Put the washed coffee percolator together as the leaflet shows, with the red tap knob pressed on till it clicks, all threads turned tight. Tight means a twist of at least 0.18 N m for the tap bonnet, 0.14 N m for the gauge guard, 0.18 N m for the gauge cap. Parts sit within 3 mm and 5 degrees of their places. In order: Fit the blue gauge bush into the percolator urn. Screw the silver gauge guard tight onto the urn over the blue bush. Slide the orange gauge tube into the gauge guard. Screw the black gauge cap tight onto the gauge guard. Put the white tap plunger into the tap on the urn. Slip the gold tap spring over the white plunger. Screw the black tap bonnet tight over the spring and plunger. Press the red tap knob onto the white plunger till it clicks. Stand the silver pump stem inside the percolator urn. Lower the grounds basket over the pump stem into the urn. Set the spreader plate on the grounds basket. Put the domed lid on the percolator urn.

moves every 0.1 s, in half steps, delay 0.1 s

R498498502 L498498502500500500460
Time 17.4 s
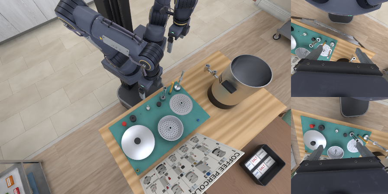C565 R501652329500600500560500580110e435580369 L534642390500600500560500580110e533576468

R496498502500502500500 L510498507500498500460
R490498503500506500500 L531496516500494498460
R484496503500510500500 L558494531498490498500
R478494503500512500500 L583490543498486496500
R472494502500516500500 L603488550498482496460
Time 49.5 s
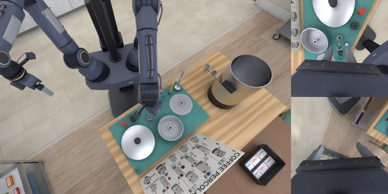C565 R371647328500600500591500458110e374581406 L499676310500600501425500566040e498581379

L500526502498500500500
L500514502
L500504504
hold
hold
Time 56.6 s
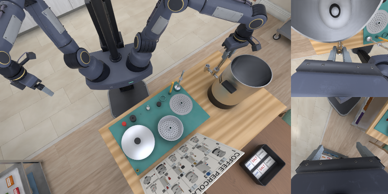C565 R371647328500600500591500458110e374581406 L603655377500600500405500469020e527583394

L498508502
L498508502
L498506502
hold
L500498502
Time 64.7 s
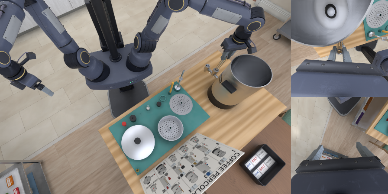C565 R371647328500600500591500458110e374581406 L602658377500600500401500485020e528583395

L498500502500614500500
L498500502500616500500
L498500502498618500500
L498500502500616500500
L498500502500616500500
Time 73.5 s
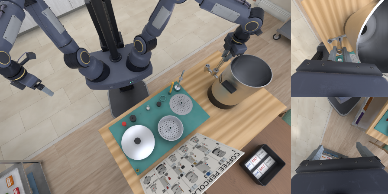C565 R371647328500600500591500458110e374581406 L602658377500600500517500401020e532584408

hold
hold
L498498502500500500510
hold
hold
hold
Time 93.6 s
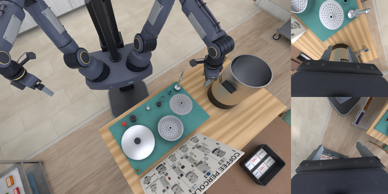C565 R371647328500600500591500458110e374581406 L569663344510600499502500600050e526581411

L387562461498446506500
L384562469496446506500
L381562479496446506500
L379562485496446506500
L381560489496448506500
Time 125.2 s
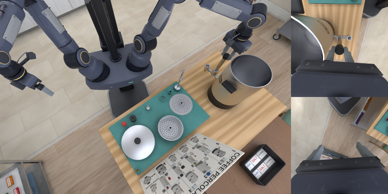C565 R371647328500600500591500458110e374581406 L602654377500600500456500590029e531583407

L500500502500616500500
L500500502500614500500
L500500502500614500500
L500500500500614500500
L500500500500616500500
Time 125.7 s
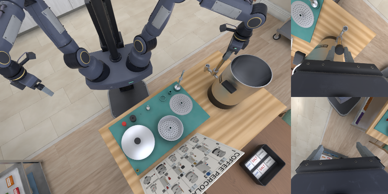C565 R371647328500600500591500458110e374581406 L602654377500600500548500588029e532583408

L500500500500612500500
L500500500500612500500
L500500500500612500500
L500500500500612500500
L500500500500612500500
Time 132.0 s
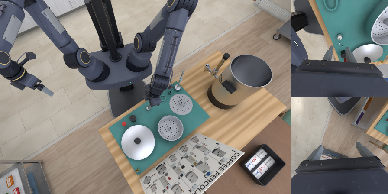C565 R371647328500600500591500458110e374581406 L497693326475597492531500405040e532587388

L500532502
L498538502
L500534502
L500530502
L500526502
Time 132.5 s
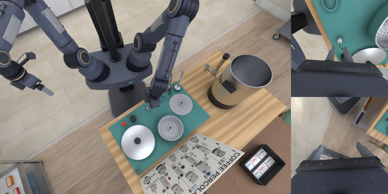C565 R371647328500600500591500458110e374581406 L497700326475597492531500405026e533589383

L500514502
hold
hold
L498500502500500500474
hold
hold
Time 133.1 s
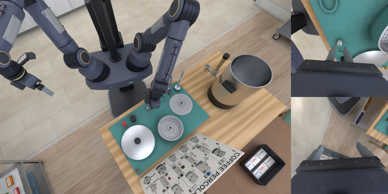C565 R371647328500600500591500458110e374581406 L497704326476597492531500405026e533591381

L500498502
hold
hold
hold
hold
L500478502
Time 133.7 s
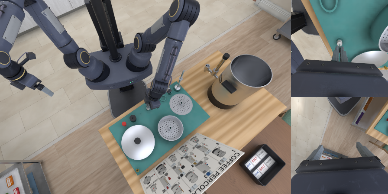C565 R371647328500600500591500458110e374581406 L497704326476597492531500405005e533591381

L500454502
L500426504
L507406510500496500500
L526406537500480500500
L550426567500464500500
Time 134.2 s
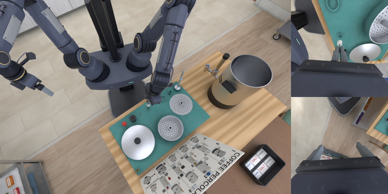C565 R371647328500600500591500458110e374581406 L498686328476597491535500406005e531585392

L565454588500454500500
L576474600502446500500
L580482603502444500500
L584484601500442500500
L588484595500442500500
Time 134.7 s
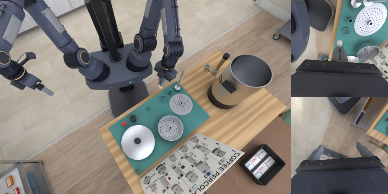C565 R371647328500600500591500458110e374581406 L517676352483597481573500432005e517579427

L597482590502442500500
L603482582502442500500
L612482574502440500500
L618484565502440500500
L623484555502440498500
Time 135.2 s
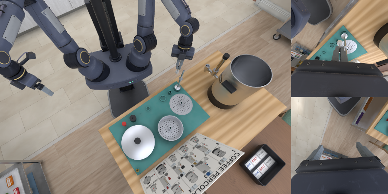C565 R371647329500600500591500458110e374581406 L544671374494596474598500480005e500580441

L629484549502440498500
L631484540502442500500
L630484536502444500500
L628490537502446498500
L610514532502452498500
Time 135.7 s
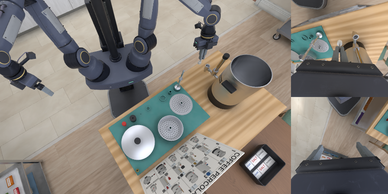C565 R371647328500600500591500458110e374581406 L579666386508597475594501534005e507578430

L586538525500462498500
L549546513500478498500
L520542507
L504524502
L500508502
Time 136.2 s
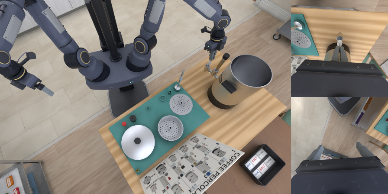C565 R371647328500600500591500458110e374581406 L594676390514597478584500554005e520579420

hold
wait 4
L498498498
hold
hold
hold
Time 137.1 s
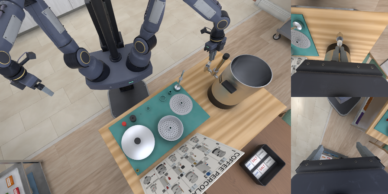C565 R371647328500600500591500458110e374581406 L594676390514597478584500554005e521579420

L500500500
L500502500
L498506502
L498508502500498500500
L498508500
L500510500
L500510500
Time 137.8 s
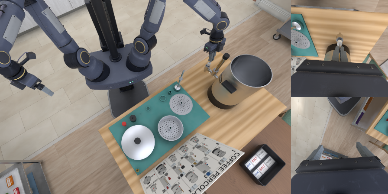C565 R371647328500600500591500458110e374581406 L594678390514597478584500555005e521579419

L498510502
L498508502
L498508500
L500508500
L500510500
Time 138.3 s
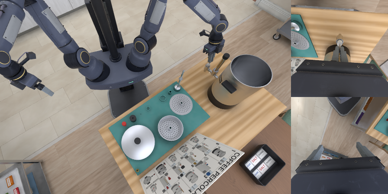C565 R371647328500600500591500458110e374581406 L594680390514597478584500555005e523580418

L500510500
L498510500
L498508500
L498508500
L500510500
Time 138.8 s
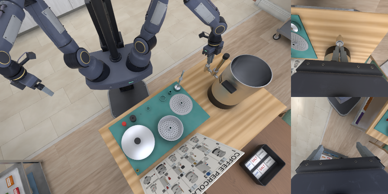C565 R371647328500600500591500458110e374581406 L594683390514597478584500555005e524580417

L500510502
L498506502
L498502500
hold
hold
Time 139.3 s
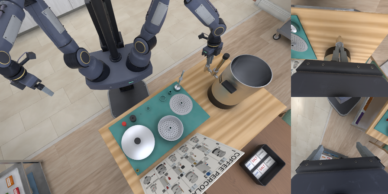C565 R371647328500600500591500458110e374581406 L594685390515597478584500555005e525581416

L498500500500500500511
hold
hold
L500500500
hold
hold
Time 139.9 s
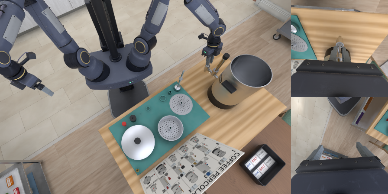C565 R371647328500600500591500458110e374581406 L594686390515597478584500555016e525581416

hold
L498474502500500500519
L498446500
L498414498
L491396488500502500500
L465416456498504500500
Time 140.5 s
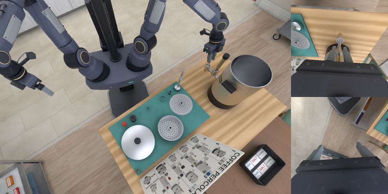C565 R371647328500600500591500458110e374581406 L594675390515597478584500555031e520579420

L439458417498508500500
L424492396498510498500
L417514389496512498500
L417522391496512500500
L415524387496512500500
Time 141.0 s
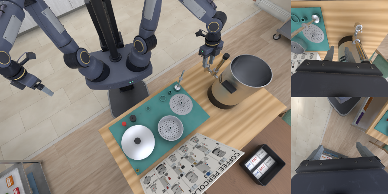C565 R371647328500600500591500458110e374581406 L579665369514596476587499549035e513578427

L417524387496512498500
L417522389496512498500
L417522391496510500500
L415522389496510500500
L417522391496512498500
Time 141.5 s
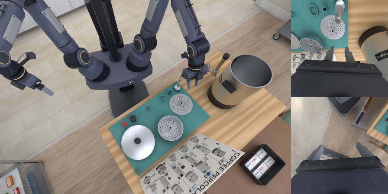C565 R371647328500600500591500458110e374581406 L556671338512595472592500539035e522580419

L417522389494512498500
L417522391494512500500e537524410
L419520391496510500500
L422520392496510500500
L417522391494512498500
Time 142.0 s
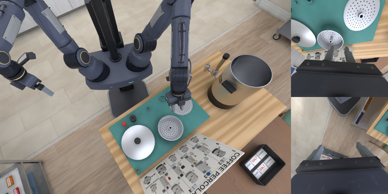C565 R371647328500600500591500458110e374581406 L533678308510594467596500529035e532585395

L420522393494512498500
L417522389496510500500
L422520392496510500500
L420520393494512498500
L419520391494512498500
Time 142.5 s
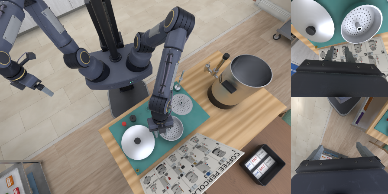C565 R371647328500600500591500458110e374581406 L511684277507593464598500519035e527595366

L419522389494512498500
L422522392496510500500
L422526394496510500500
L437542412496510500500
L456556436496508498500
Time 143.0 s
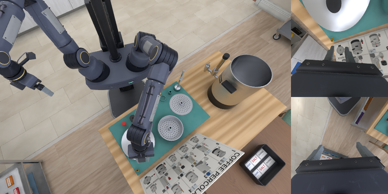C565 R371647328500600500591500458110e374581407 L488691247503592460600500509035e512614342

L478554465e478560467
L495544486e497538484
L506524498e504516494
L506508502498500500500e502502500
L504498502
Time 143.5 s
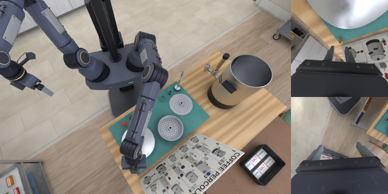C565 R371647328500600500591500458110e374581407 L481703238503591459600500506035e505628333

hold
L500500502
L500518502
L500534502
L502540502
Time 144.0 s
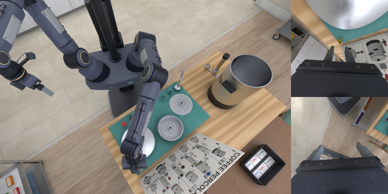C565 R371647328500600500591500458110e374581407 L481705238503591458600500506035e505628333

L502532502
L502518502
hold
hold
hold
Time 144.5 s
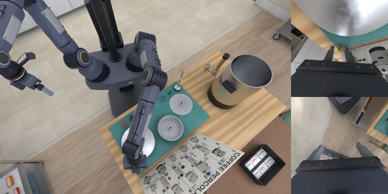C565 R371647328500600500591500458110e374581407 L482712238503591458600500506035e505632332

hold
hold
L502498504
hold
L502498504
hold
hold
L500498502500500500476
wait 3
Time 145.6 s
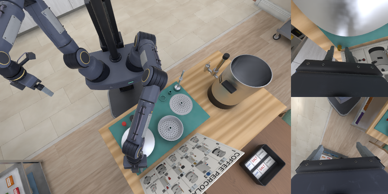C565 R371647328500600500591500458110e374581407 L482712238503591458600500506035e505631332

hold
hold
hold
L502498502498500500496
L502498502498500500505
hold
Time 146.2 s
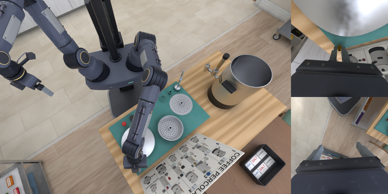C565 R371647328500600500591500458110e374581407 L482712238503591458600500505014e505631332

hold
L500478502
L500452504
L500422504
L507404510
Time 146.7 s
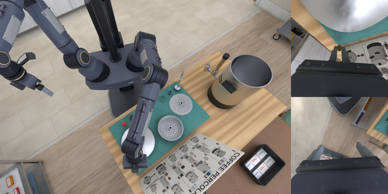C565 R371647328500600500591500458110e374581407 L482707238503590457600500506014e505629333

L528402536
L552418569500498500500
L572446594500494502500e571416576
L581470609502494502500e573424586
L583482613502494500500e566432592
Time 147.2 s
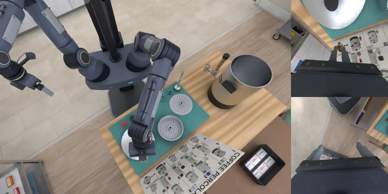C565 R371647328500600500591500458110e374581407 L494685254503590457600500508014e516609347

L583484615502494500500
L583484615502494500500
L585482615502494500500
L585482615
L585484617500496500500
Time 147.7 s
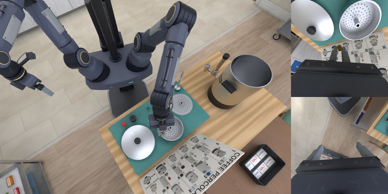C565 R371647328500600500591500458110e374581406 L516680284506590458599500513014e530592373

L583484615500494500500
L585482615502492500500
L583482611502494502500
L583482615502494502500
L583482613500494500500
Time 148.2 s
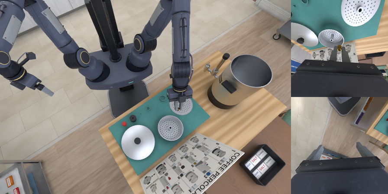C565 R371647328500600500591500458110e374581406 L539675315507590458598501518014e531583404

L583482611500494498500
L583482611502494500500
L583482613502494500500
L583482613500496500500
L583482611502496500500
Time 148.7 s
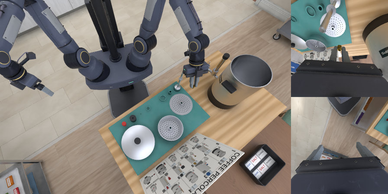C565 R371647328500600500591500458110e374581406 L561670345510590458597501524014e517578423

L585480611502494500500
L583482611502494500500
L581484611500494498500
L581486611
L574508600502496500500
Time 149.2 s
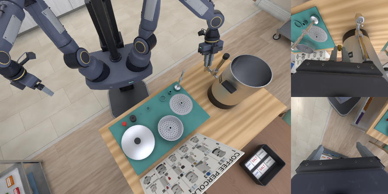C565 R371647328500600500591500458110e374581406 L584665375512590459596501529014e511578426

L561532579502496500500
L535544548
L513542519
L502526504
L498508500
